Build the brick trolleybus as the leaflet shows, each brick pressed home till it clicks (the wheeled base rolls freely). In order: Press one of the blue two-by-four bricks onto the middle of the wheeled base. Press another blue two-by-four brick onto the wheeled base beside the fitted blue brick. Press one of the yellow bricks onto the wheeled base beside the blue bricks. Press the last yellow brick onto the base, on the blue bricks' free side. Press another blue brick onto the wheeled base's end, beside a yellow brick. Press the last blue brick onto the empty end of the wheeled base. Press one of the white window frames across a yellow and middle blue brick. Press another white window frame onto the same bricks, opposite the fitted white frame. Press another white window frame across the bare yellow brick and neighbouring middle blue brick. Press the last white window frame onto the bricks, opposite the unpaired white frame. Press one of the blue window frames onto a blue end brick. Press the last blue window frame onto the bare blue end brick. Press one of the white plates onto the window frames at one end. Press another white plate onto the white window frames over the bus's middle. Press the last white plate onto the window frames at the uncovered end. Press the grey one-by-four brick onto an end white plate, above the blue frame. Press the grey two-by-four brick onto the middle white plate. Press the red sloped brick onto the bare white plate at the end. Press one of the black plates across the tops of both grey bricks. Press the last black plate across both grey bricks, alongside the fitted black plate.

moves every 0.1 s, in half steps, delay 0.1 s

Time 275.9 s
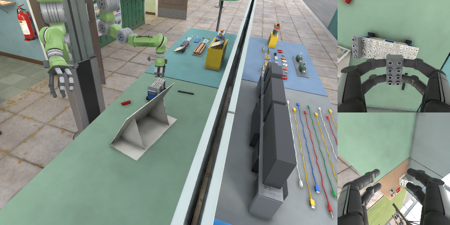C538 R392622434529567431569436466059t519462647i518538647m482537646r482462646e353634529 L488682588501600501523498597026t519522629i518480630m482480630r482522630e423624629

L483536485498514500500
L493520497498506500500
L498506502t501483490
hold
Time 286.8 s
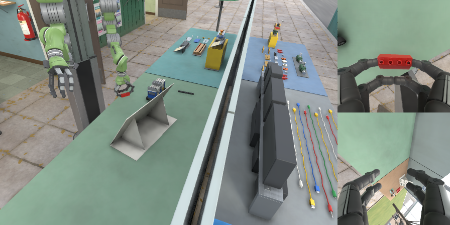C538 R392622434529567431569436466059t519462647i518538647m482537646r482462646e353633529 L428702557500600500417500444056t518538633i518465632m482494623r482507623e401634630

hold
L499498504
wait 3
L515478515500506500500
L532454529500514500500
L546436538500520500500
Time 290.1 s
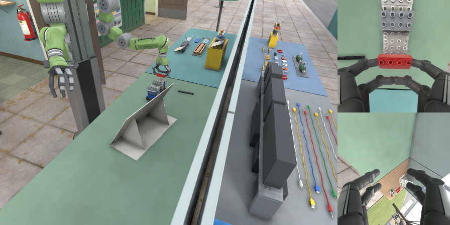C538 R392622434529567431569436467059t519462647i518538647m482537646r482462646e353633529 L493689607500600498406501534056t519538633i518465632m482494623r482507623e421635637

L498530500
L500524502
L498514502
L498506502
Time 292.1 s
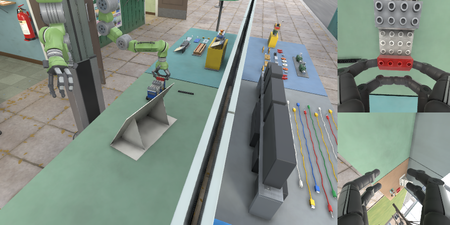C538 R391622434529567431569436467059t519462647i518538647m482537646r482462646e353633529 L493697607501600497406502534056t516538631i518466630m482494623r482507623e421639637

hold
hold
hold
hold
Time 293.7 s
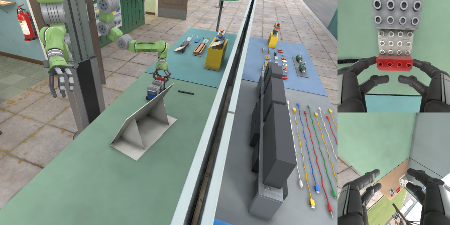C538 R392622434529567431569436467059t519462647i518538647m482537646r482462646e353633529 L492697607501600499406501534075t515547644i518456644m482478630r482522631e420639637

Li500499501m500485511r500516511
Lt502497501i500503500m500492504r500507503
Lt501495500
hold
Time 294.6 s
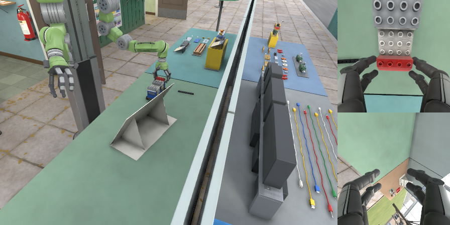C538 R392622434529567431569436467059t519462647i518538647m482537646r482462646e353633529 L492697607501600499406502535076t518546646i518454647m482455647r482545646e420639637

L498414502
L498398502t500497498i500503498m500503497r500496495
L498392502t500492493i500509491m500509490r500490488
L500394502t500489488i500513484m500513484r500487485
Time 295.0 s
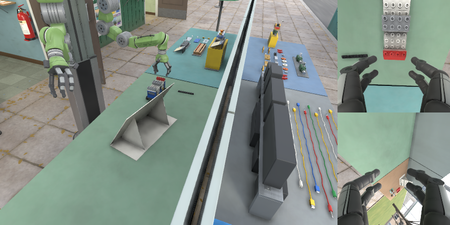C538 R392622434529567431569436467059t519462647i518538647m482537646r482462646e353633529 L492680607502600498406502535074t518545646i518455646m482456646r482544645e421632637

L500400502t500487487i500511487m500511488r500489490
L498414502t500491491i500510492m500510493r500490495e519452492
Re500500500 L498434502t500495496i500505498m500503498r500497498e515466493
Re500502500 L498454502t500497498i500504499m500504499r500495499e511476496
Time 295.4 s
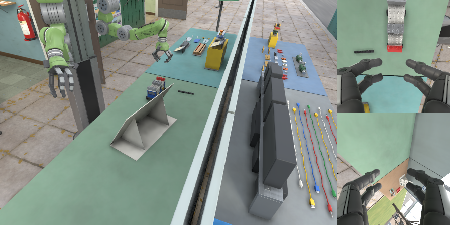C538 R392622434529567431569436467059t519462647i518538647m482537646r482462646e353633529 L492659607501600498406502534044t518530632i518470631m482471631r482529631e423620636

L498474502t500496500i500504500m500504500r500497500
Lt500504504i500504499m500504499r500496499
Lt500493498i500516494m500516494r500485494
Lt500497499i500501500m500501500r500500501
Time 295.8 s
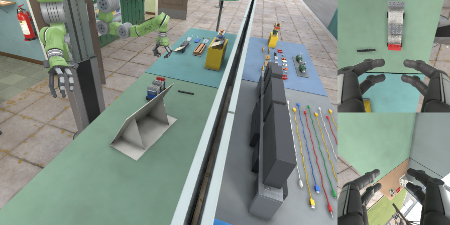C538 R392622434529567431569436467059t519462647i518538647m482537646r482462646e353633529 L492652608501600499406502534036t518527632i518475630m482475630r482524630e424617635

Lr500504502
Li500493503m500493503r500507503 B505500498
B513501495
B523502492
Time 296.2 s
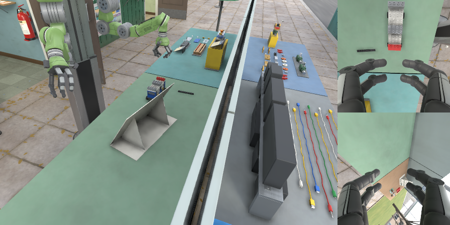C538 R392622434529567431569436466059t519462647i518538647m482537646r482462646e353633529 L492652607501600499406502535031t518524631i518478630m482477630r482523631e425617635

B531503489
B538503486
B544504484
B548504483
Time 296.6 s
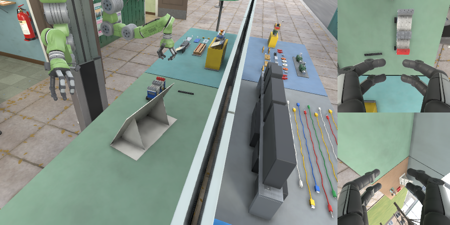C538 R396622426526567430568436464059t519462647i518538647m482537646r482462646e361633523 L503652596501600498407502538032t518524631i518476631m482476630r482524631e436617626

B551504481
B552504481
B552504481
B551504481
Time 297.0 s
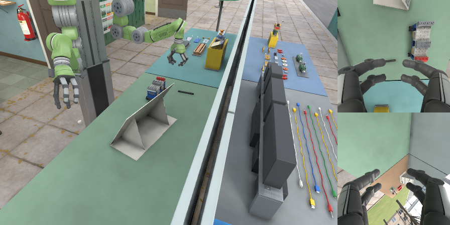C538 R405622412522567429566436461059t519462647i518538647m482537646r482462646e374633511 L520653576501600499410501543032t518524631i518476631m482476630r482524631e455617610

B547504482
B542504485
B536503487
B529502489
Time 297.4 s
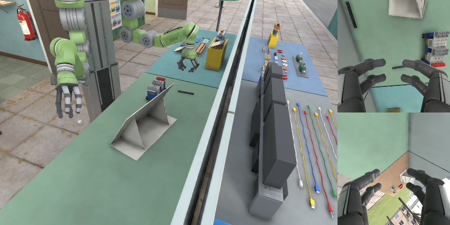C538 R412623398518567428564436457059t519462647i518538647m482537646r482462646e386633499 L536653556501600499412501547032t518524631i518476631m482476630r482524631e472617594

B521502492
B512501496
hold
hold
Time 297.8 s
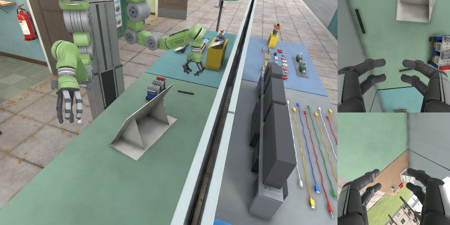C538 R415622392517567428563436455059t519462647i518538647m482537646r482462646e391633493 L543653546501600499413501550032t518524631i518476631m482476630r482524631e479617586

hold
hold
hold
hold
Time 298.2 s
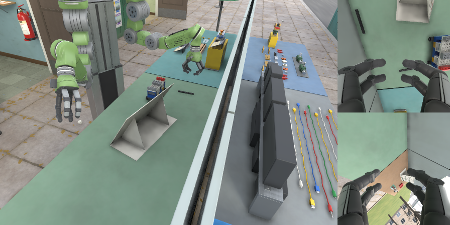C538 R414622393517567427562436456059t519462647i518538647m482537646r482462646e391633493 L542652547501600498413502550032t518524631i518476631m482476630r482524631e480617586

hold
hold
hold
hold
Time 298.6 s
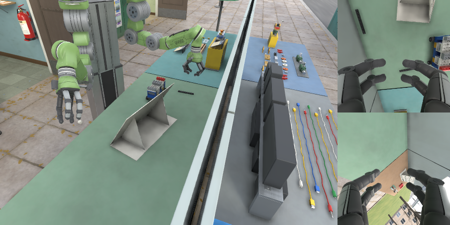C538 R415622392517567428563436455059t519462647i518538647m482537646r482462646e391633493 L542653546501600499413501550032t518524631i518476631m482476630r482524631e480617585

R498500502 L498500502
R500508502e502508498 L500510500e504510497
R502520502e502522498 L500522500e502522498
R500532502e502534498 L500532502e502534500
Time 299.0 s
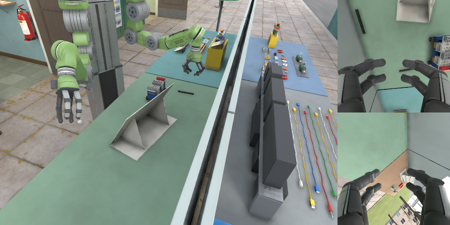C538 R414623392517567428563436456059t519462647i518538647m482537646r482462646e391633493 L542653547501600498413502550032t518524631i518476631m482476630r482524631e480618585

R498542502e500542500 L498542502e502542500
R498550502e499548504 L498550502e500550500
R498552502e500548502 L498552502e500552500
R498548502e500548500 L499550504e502550500
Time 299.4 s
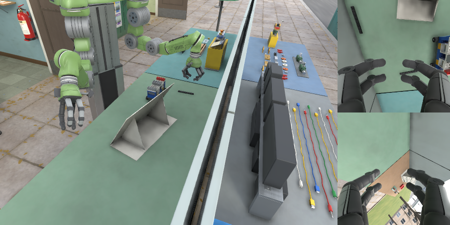C538 R414632392517567428563436456059t519462647i518538647m482537646r482462646e391642493 L542663547501600498413501550032t518524631i518476631m482476630r482524631e480627585

R498544502e500546498 L498544502e502546500
R498540502e502544498 L498542502e502544500
R498542502e502544500 L498544502e502544500
R498542502e500544500 L498544502e502544500
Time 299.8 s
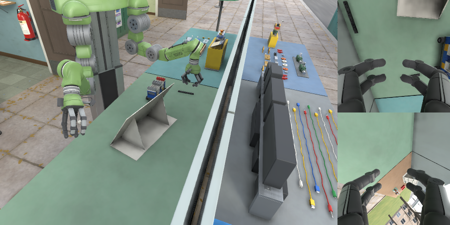C538 R414643392517567428563436456059t519462647i518538647m482537646r482462646e391652494 L542673547501600498413501550032t518524631i518476631m482476630r482524631e480637585

R498542502e502542498 L498540502e502542498
R498540502e502542498 L500540502e502542498
R500540502e502542498 L500542502e502542498
R500540502e502542500 L498542502e502542498
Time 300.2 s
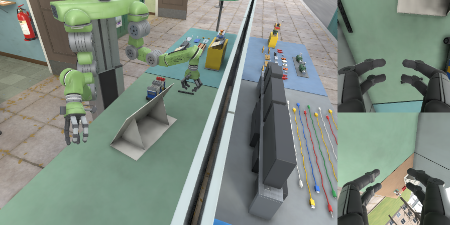C538 R414652392517567428563436455059t519462647i518538647m482537646r482462646e391662494 L542683547501600498413502550032t518524631i518476631m482476630r482524631e480646585

R498540502e500542500 L498540500e502542498
R498538502e502540498 L498536500e502540498
R498530502e501536496 L498530502e502534498
R500516502e503524493 L498518502e502522500
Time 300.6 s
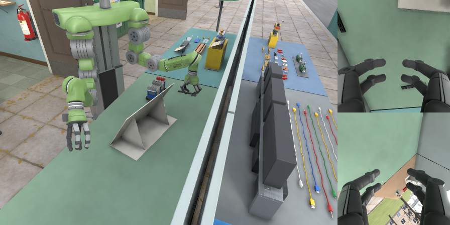C538 R414661392517567428563436456059t519462647i518538647m482537646r482462646e391671494 L542692547501600498413501550032t518524631i518476631m482476630r482524631e480655585

hold
R498500502 L500500502
hold
hold
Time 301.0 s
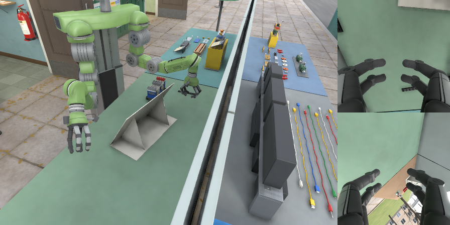C538 R414663392517567428563436456059t519462647i518538647m482537646r482462646e391674493 L542694547501600498413502550032t518524631i518476631m482476630r482524631e480658585

hold
L512502477500520498500
L527504450499542494500
L541506423500560492500e546504451
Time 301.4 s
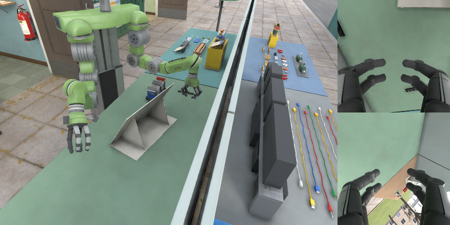C538 R414664392517567428563436456059t519462647i518538647m482537646r482462646e391674493 L545694542502600498422503562032t518524631i518476631m482476630r482524631e483659582

L548506408500572490500e546488442
L553504401502578487500
L553504401502580487500
L553504403502580487500
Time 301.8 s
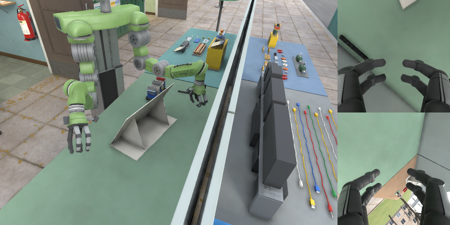C538 R414664392517567428563436456059t519462647i518538647m482537646r482462646e392674493 L555696523507600498460505591032t518524631i518476631m482476630r482524631e491658572

L551504403504578487500
L546510410504572487500
L541516423504562487500
L530524445502544489500
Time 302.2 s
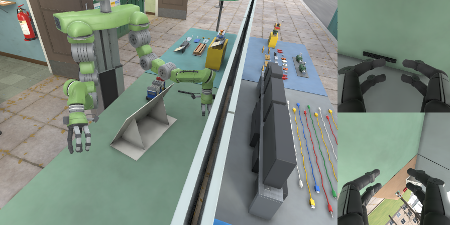C538 R414664392517567428563436456059t519462647i518538647m482537646r482462646e391674493 L566698503512599496513502599032t518524631i518476631m482476630r482524631e502654558

L516528468500528492500
L506520487499514496500
hold
hold
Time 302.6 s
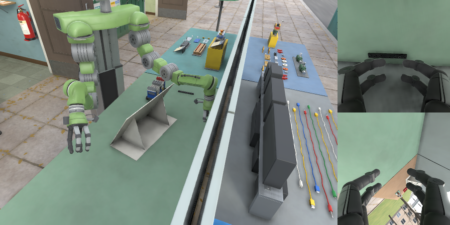C538 R414664392517567428563436456059t519462647i518538647m482537646r482462646e391674493 L569703496515599495531500595032t518524631i518476631m482476630r482524631e505653552

hold
L500528500
L500556498500500498500
L498568498
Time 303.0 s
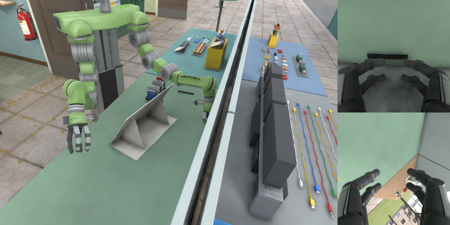C538 R414664392517567428563436456059t519462647i518538647m482537646r482462646e391674493 L569707496515599495531500595032t518524631i518476631m482476630r482524631e504654553

L498562498
L498548500
L498528502
L492512510
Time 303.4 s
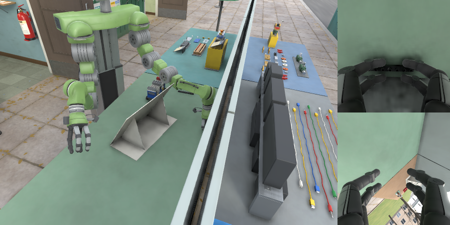C538 R414664392517567428563436456059t519462647i518538647m482537646r482462646e391674493 L569719496516599495531500595032t518524631i518476631m482476630r482524631e504658553

L483502517
L474498525
L469498530
L467500533
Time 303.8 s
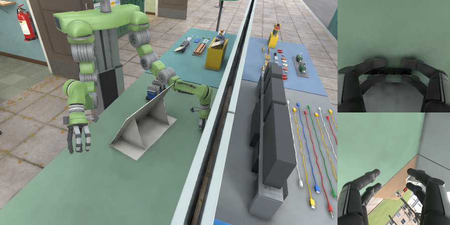C538 R414664392517567428563436456059t519462647i518538647m482537646r482462646e391674493 L565720499516599495531500595032t518524631i518476631m482476630r482524631e501663556

L469500530
L471500528
L474498525
L481500520
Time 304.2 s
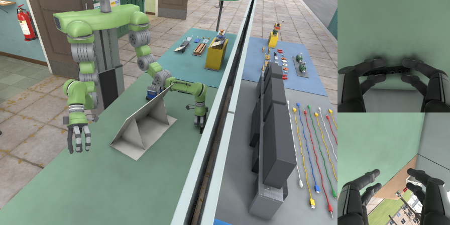C538 R414664392517567428563436456059t519462647i518538647m482537646r482462646e391674493 L559720505517598495531500595032t518524631i518476631m482476630r482524631e494670561

L486498515
L491492508
L497484505
L500466502
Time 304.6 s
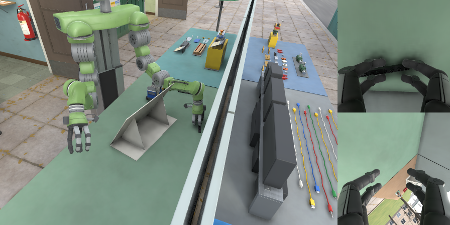C538 R414664392517567428563436456059t519462647i518538647m482537646r482462646e392674493 L556719508516599495531500595032t518524631i518476631m482476630r482524631e492672564

L500454502e507488493
L498466502
hold
hold
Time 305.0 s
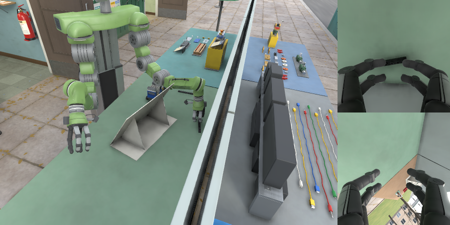C538 R414664392517567428563436456059t519462647i518538647m482537646r482462646e392675492 L557712508516599495531500595032t518524631i518476631m482476630r482524631e493670563

L500500502
L500494502
L498468502
L498444502500504500500t500495500i500503500m500503500r500497500
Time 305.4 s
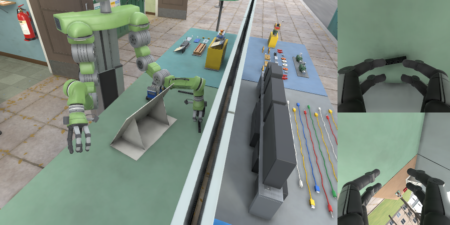C538 R414664392517567428563436456059t519462647i518538647m482537646r482462646e392675492 L557710508516599495531500595032t518524631i518476631m482476630r482524631e493669563

L499436496502524502500t500496499i500503499m500503499r500497499
L500444490509546504500t500491496i500512495m500512495r500488495
L501462486511560504500t500498500i500503500m500503500r500497500
L501484484511570506500t500496498i500508497m500507497r500492497
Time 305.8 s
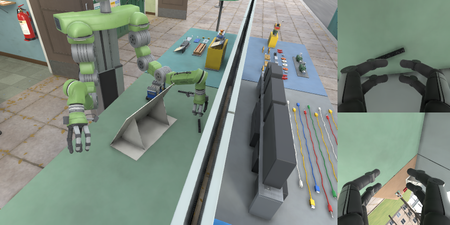C538 R414664392517567428563436456059t519462647i518538647m482537646r482462646e392675492 L557699506513599495552497585018t518517629i518483628m482483628r482517628e495663560

L501496484509572506500t500503502i500497503m500497503r500503503
L501496484509572506500t500502502i500497502r500503502
L499496486507572507500
L499498484505572507500
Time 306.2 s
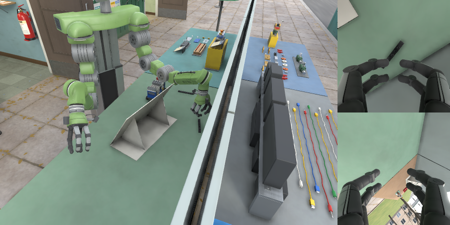C538 R414664392517567428563436456059t519462647i518538647m482537646r482462646e392675492 L557698502506600498589495546021t518519631i518482630m482482630r482518630e499658556

L499504486505568507500
L500510488503558506500
L499520492501540504500
L499524496500524502500
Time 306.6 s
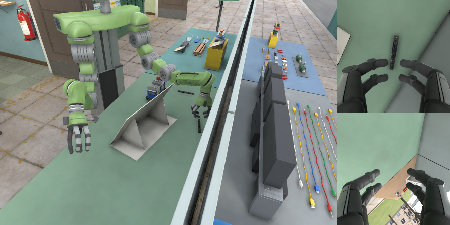C538 R414664392517567428563436456059t519462647i518538647m482537646r482462646e392675492 L557700498500600500600500498022t518519631i518481631m482481631r482519631e503655552

L498516500500512500500
L498504502
hold
hold
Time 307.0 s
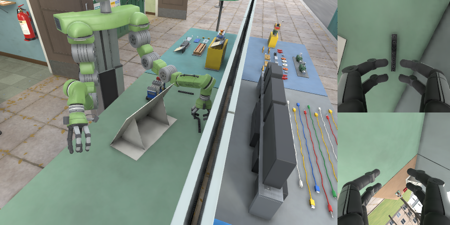C538 R414664392517567428563436456059t519462647i518538647m482537646r482462646e392675492 L557703498500600500600500492022t518519631i518481631m482481631r482519631e503656552

L500528502500500500500
L498560502
L499572504
L499566504
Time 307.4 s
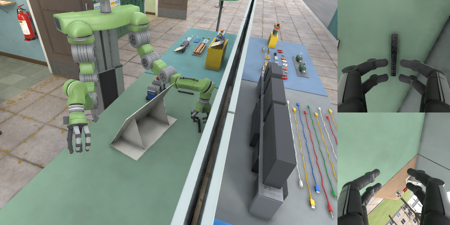C538 R414664392517567428563436456059t519462647i518538647m482537646r482462646e392675492 L557713498500600500600500492022t518519631i518481631m482481631r482519631e502660552

L499544504
L498522502
L498506502
hold
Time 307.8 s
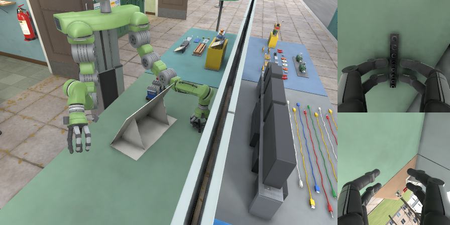C538 R414664392517567428563436456059t519462647i518538647m482537646r482462646e392675492 L557720498500600500600500492022t518519631i518481631m482481631r482519631e502662553

hold
Lt500496500i500503500m500503500r500497500
Lt500493500i500505500m500505500r500495500
Li500505500m500505500r500495500
Li500505500m500505500r500495500
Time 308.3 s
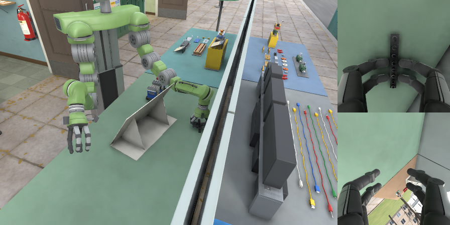C538 R414664392517567428563436456059t519462647i518538647m482537646r482462646e392675492 L557720498500600500600500492016t518516631i518483631m482483631r482516631e502663553

Lt500497500i500505500m500505500r500495500
Lt501500500i500501500m500505500r500495500
Lt500500498i500503498m500503498r500497498
Lt500496496i500509495m500509494r500491494
